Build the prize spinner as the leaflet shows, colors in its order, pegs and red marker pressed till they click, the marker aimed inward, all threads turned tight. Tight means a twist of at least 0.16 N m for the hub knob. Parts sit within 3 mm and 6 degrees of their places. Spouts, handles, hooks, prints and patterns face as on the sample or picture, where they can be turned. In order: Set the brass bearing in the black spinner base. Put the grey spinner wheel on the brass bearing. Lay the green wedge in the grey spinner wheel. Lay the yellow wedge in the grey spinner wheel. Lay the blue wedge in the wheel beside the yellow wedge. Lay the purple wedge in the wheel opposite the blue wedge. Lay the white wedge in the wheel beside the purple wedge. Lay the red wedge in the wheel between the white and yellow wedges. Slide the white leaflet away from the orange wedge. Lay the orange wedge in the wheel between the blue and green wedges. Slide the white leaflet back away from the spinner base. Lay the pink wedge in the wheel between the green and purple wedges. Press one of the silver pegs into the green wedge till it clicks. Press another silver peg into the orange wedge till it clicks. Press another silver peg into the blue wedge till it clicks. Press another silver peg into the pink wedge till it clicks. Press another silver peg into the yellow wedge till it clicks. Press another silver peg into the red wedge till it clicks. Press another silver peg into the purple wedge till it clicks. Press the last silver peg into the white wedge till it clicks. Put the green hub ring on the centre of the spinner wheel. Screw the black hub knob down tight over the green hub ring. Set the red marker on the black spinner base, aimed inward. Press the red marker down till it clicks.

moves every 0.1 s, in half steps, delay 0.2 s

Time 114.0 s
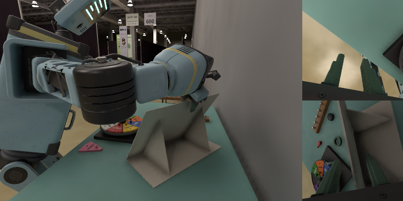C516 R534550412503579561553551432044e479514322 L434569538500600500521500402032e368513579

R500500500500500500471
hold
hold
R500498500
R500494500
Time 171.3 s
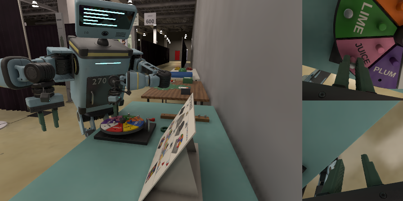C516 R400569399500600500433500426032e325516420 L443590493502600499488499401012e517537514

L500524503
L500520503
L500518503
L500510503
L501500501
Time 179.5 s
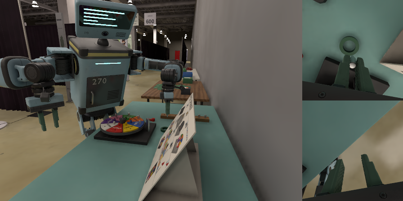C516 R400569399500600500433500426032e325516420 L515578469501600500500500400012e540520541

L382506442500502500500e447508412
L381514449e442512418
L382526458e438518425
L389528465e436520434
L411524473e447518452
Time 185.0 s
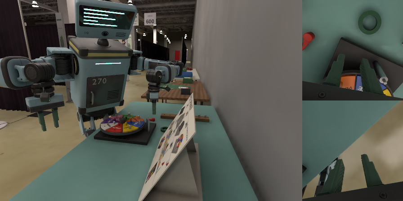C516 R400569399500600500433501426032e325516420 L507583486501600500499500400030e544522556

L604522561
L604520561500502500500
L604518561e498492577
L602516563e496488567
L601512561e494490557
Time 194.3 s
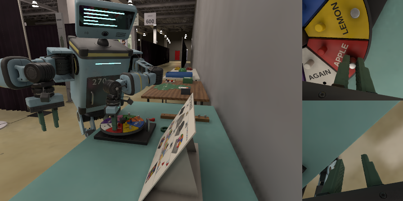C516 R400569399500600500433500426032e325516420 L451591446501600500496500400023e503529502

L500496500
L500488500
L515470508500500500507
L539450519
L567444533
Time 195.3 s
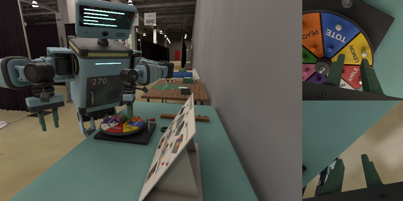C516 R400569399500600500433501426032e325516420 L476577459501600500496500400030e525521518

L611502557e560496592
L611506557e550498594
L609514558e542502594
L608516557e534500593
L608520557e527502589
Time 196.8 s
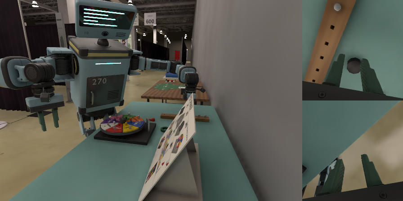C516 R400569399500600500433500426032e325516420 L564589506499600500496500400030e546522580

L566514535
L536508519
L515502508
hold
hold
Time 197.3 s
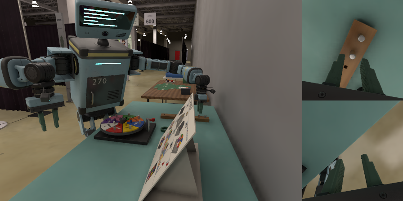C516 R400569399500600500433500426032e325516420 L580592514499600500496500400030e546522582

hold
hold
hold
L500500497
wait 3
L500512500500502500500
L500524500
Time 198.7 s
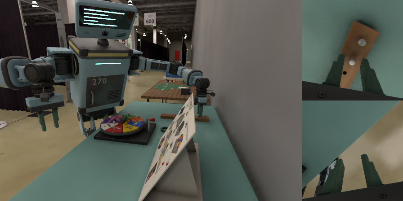C516 R400569399500600500433500426032e325516420 L579599514500600500495500400030e545525580

L500502500
L500500500500500500470
L500500500
hold
hold
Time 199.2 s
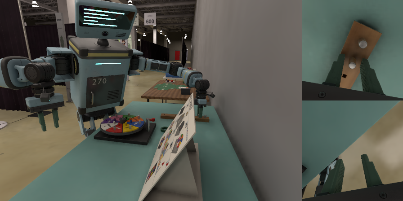C516 R400569399500600500433500426032e325516420 L580600514500600500495500400020e545525580

hold
L500492500
L500480500
L500468500
L499464499
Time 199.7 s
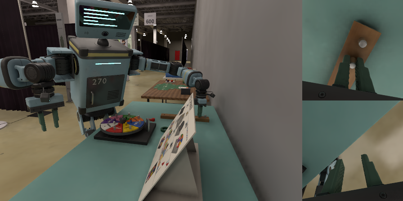C516 R400569399500600500433500426032e325516420 L580598514500600500495500400012e545524581

L500476500
L500492500
hold
hold
L481498494
L457492488
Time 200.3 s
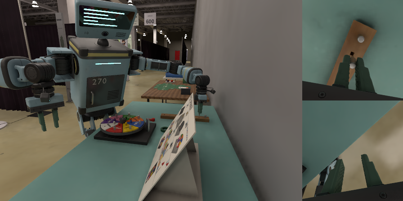C516 R400569399500600500433500426032e325516420 L579593513500600500495500400012e546523581

L425486481e501488511
L401482475
L385478472
L381476471
L382476469
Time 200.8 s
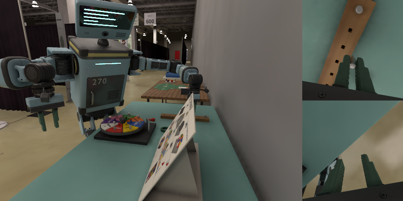C516 R400569399500600500433500426032e325516420 L561589509501600500496500400012e546521584

L382474469e503494470
L381472471e504492460
L384470471e503494452
L385470472
L384466471
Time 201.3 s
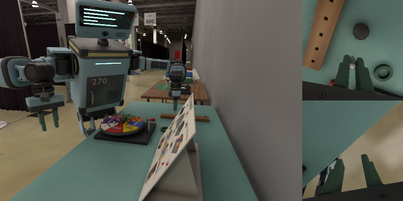C516 R400569399500600500433500426032e325517420 L529582501501600500495500400012e546520575

L382468472
L382470472
L384474471e481492405
L382482469e472492397
L381492471e462500393
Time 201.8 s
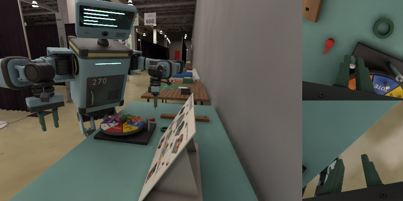C516 R400569399500600500433500426032e325516420 L498574494502600500495500400012e544519552

L380500472e451508393
L380508472e438512393
L382516472e431516397
L384526473e424522405
L384532473500502500500
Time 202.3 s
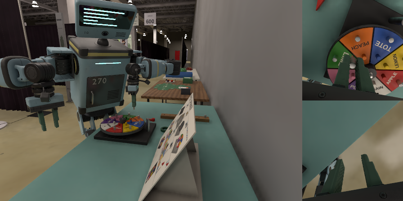C516 R400570399500600500433500426032e325516420 L463574485502600500495500400012e529521523

L387536473
L395540476
L420532481
L450520487
L476508494
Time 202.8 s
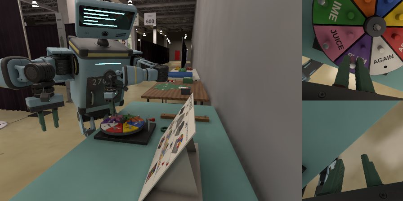C516 R400569399500600500433500426032e325516420 L436583478502600500495500400012e506528503

L493504499
hold
hold
hold
hold
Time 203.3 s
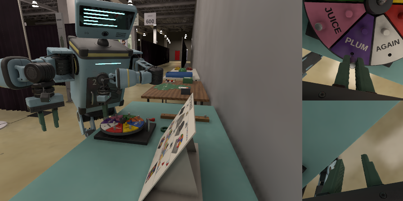C516 R400569399500600500433500426032e325516420 L431585477502600499495500400012e504529502

L501500501
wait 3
L501504501
L503508503
L503510503
L501512501
L500514500
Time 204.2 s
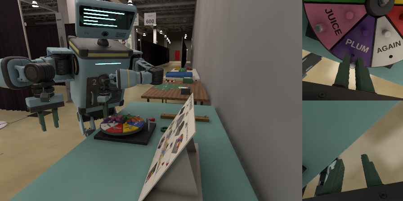C516 R400569399500600500433500426032e325516420 L432586478502600499495500400012e504530502

L500514500
hold
hold
L500504500
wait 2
L500510500
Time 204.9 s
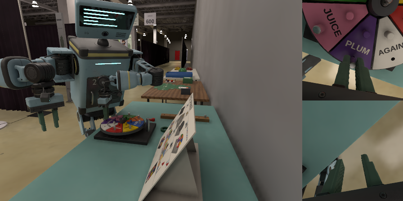C516 R400569399500600500433500426032e325516420 L432589478502600499495499400012e504531503

L500518500
L500522500
L500522500
L500524500
L500526500
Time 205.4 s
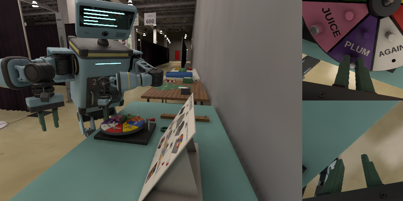C516 R400569399500600500433500426032e325516420 L432590477502600499495499400012e504532503

L500520500
hold
L500510500
L500502500
L500498500
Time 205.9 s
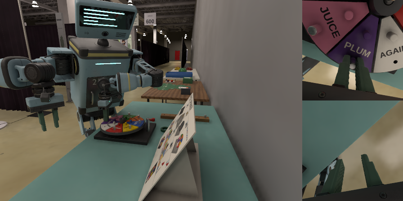C516 R400569399500600500433500426032e325517420 L432592477502600499495499400012e504533503

L500494500
hold
hold
hold
L500500500500500500511
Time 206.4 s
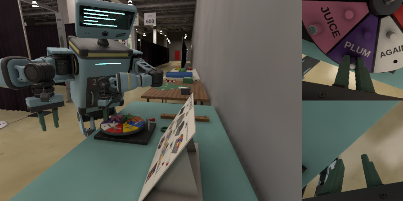C516 R400569399500600500433500426032e325516420 L432591477502600499495500400012e504533503

hold
hold
hold
L500496500
L500488500
L514470502500494500507
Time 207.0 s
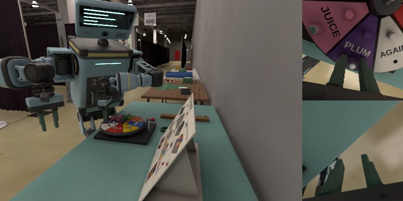C516 R400569399500600500433500426032e325516420 L432591477502600500495500400023e504532503

L541448508500486500500
L576444515500474500500e566464538
L602462522500460500500e585472561
L617482525500450500500e592486577
L623494525501444501500
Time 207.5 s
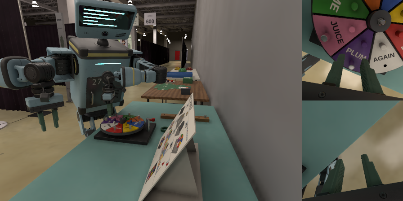C516 R400569399500600500433501426032e325516420 L443580480502600499509499400030e517526511

L625500526501440501500
L625504526501436499500
L622508526501432499500
L620512525500430500500
L623516525500428500500e539496606
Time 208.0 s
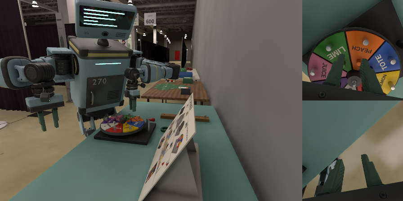C516 R400569399500600500433500426032e325516420 L477579487501600500561499421030e538526538

L622518526500428500500
L622518526501426499500
L620520525501426499500
L620522525500428500500
L623522528500426500500
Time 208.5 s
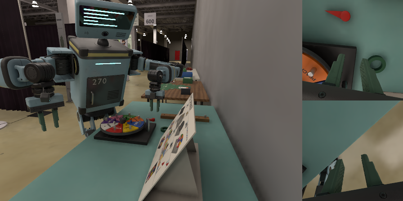C516 R400569399500600500433500426032e325516420 L509583494501600500598499478030e545526565

L622518526500428500500e501492555
L620516525500430500500e501490541
L620514525501434499500e499494531
L622514526501436499500e498500523
L622512526499438499500e499500513
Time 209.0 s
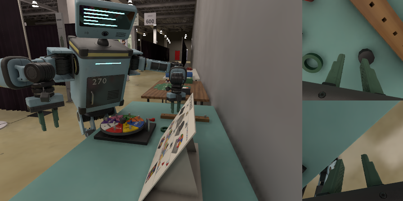C516 R400569399500600500433500426032e325516420 L542589501500600500589500545030e545525579

L623512528500442500500e500502503
L622506526501450499500e501500490
L620506525501456499500
L604506522500466497500
L573504515
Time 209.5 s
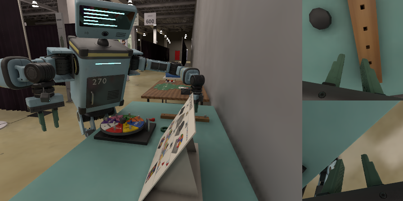C516 R400569399500600500433500426032e325516420 L575591508499600500554500584030e546525578

L541502508
L514500502
L503500500500500500500
hold
hold
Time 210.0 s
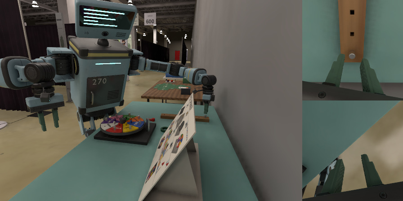C516 R400569399500600500433500426032e325516420 L589592512500600500544500590030e546526574

L499510499
L499522499
L499532499
L500534500500502500500
L501524499
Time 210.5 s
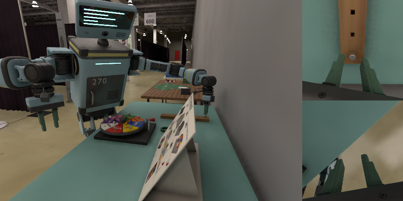C516 R400569399500600500433500426032e325516420 L589595511499600500544500590030e545528573

L500512500
L500504500
hold
L500500500500500500470
hold
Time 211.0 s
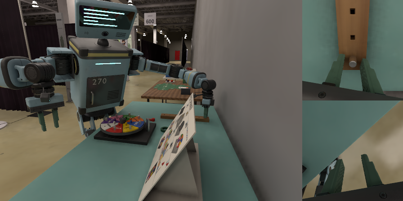C516 R400569399500600500433500426032e325516420 L589600511499600500544501590030e545529573

hold
hold
L500498500
L500492500
L500482500
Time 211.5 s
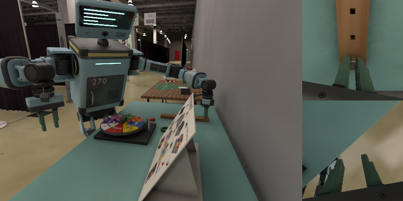C516 R400569399500600500433500426032e325516420 L589600511499600500544501590012e545529573

L500470500
L500464500
L500474497
hold
L500500500
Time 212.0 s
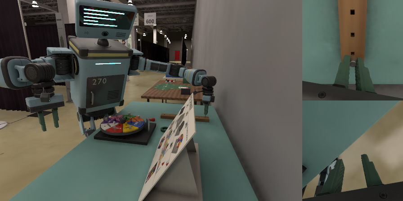C516 R400569399500600500433500426032e325516420 L589593511499600500545500590012e545527574

hold
L497500500
L481496494e500492506
L461492486e502490510
L429488474e501492517
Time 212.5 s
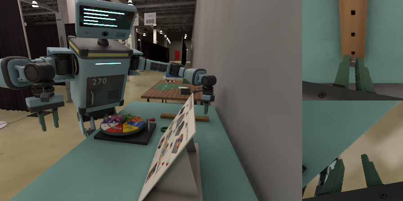C516 R400569399500600500433500426032e325516420 L588592511499600500544500590012e545526574

L401486467e501494517
L389478462
L385476461
L386476459
L387476458
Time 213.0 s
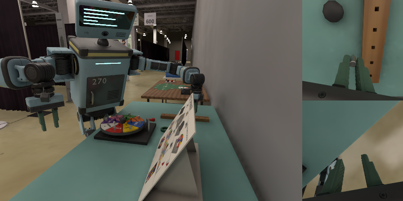C516 R400569399500600500433500426032e325516420 L559587501501600500544500590012e546524577

L386474456e501496466
L386472456e501494455
L390470455e497496446
L390470455e494498435
L391468453e491496430
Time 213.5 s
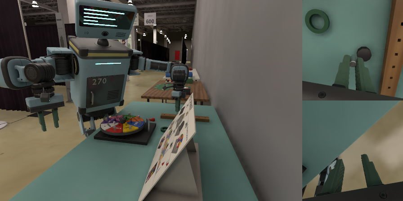C516 R400569399500600500433500426032e325516420 L532580491501600500545500590012e546524567

L390468452e486496420
L393468452e482494416
L391474453e474496412
L387480455e466498410
L386488456e457500410
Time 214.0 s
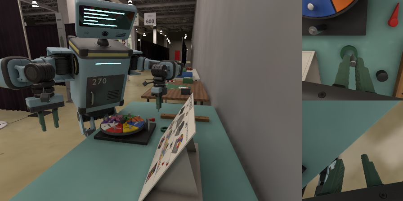C516 R400569399500600500433500426032e325516420 L503572478501600500544499590012e541523545

L386498459e450504409
L385506461e445508412
L384514465e436512415
L384520468
L385530469500502500500
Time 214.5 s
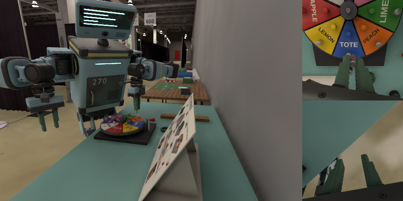C516 R400569399500600500433500426032e325516420 L472572467501600500544499590012e527524520

L388534472
L390538476
L397540477
L421532483e436512466
L448520488
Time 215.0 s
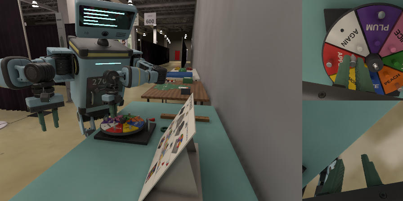C516 R400569399500600500433500426032e325516420 L439583459502600500545499589012e504531503

L478510494
L494504500
hold
hold
L500504500
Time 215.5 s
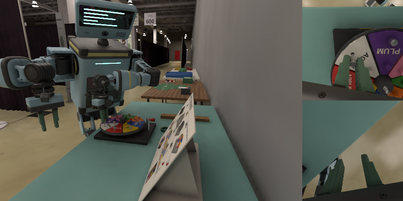C516 R400569399500600500433500426032e325516420 L435585458501600500545500589012e499531500

L500508500
L500510500
L500512500
L500514500
L501514501
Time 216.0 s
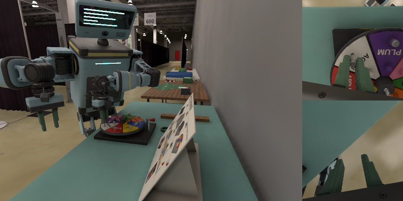C516 R400569399500600500433500426032e325516420 L435587458501600500545500589012e499532500

L501510501
hold
hold
L500512500
L500520500
L500522500
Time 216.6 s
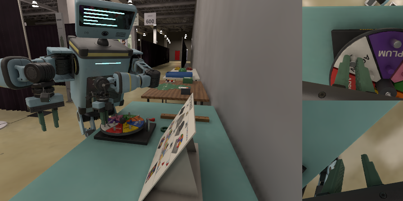C516 R400569399500600500433500426032e325516420 L435588458501600500545500589012e499534500

L500522500
L500526500
L500528500
hold
hold
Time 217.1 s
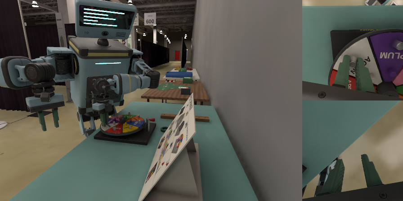C516 R400569399500600500433500426032e325516420 L434591458501600499545500589012e498535501

L503508500
L504498498
L504494498
L503490500
hold
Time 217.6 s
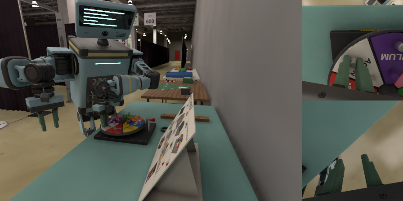C516 R400569399500600500433500426032e325516420 L435592457501600500545500589012e498535501

hold
hold
L500500500500500500500
hold
hold
hold
